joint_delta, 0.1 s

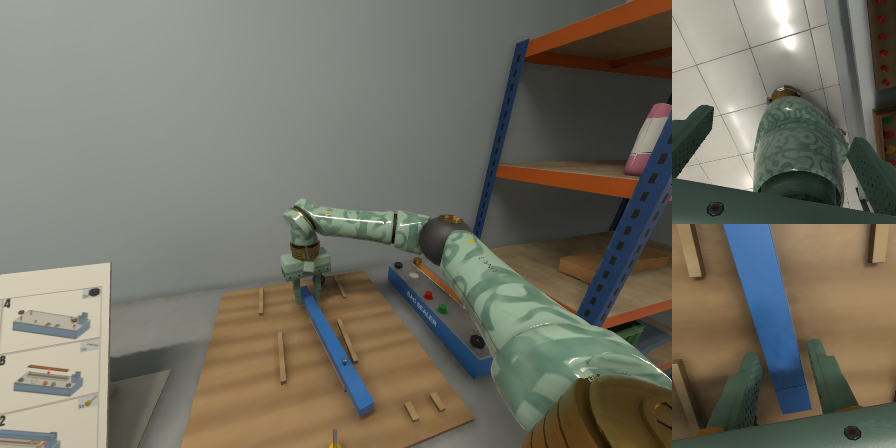R joints 115 54 -95 85 -122 111 15, 603 -355 51, 0 0 -100, 35 94 0, 38. L joints 56 97 -29 144 141 -114 117, 331 350 63, -7 -1 -100, 49 -87 -3, 110. Torso joints 153. Base. Head -46 20. Camera 222 -67 423, 65 -67 -35, -72 -70 0

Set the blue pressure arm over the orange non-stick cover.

R491501502500500491504500 B500500500
